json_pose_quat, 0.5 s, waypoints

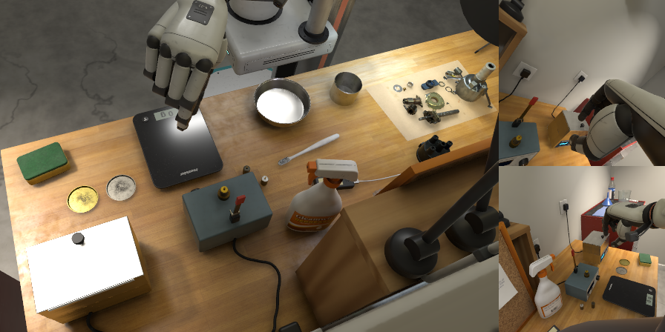R 413 477 287, 34 32 -89, 52 73 46, 19, tips 22 37 176, 22 93 178, 9 62 105, -14 57 94, -30 55 85. Camera 525 877 854, -27 -41 -87, -92 38 10
{"arm": {"position": [0.413, 0.477, 0.287], "rotation": [0.114, 0.306, 0.922, 0.209], "gripper": 0.019, "thumb": [0.022, 0.037, 0.176], "index": [0.022, 0.093, 0.178], "middle": [0.009, 0.062, 0.105], "ring": [-0.014, 0.057, 0.094], "little": [-0.030, 0.055, 0.085]}}

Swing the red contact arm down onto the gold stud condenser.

{"arm": {"position": [0.387, 0.519, 0.242], "rotation": [0.015, 0.039, 0.966, 0.256], "gripper": 0.021, "thumb": [0.021, 0.036, 0.176], "index": [0.021, 0.096, 0.178], "middle": [0.009, 0.063, 0.106], "ring": [-0.014, 0.058, 0.094], "little": [-0.030, 0.056, 0.084]}}
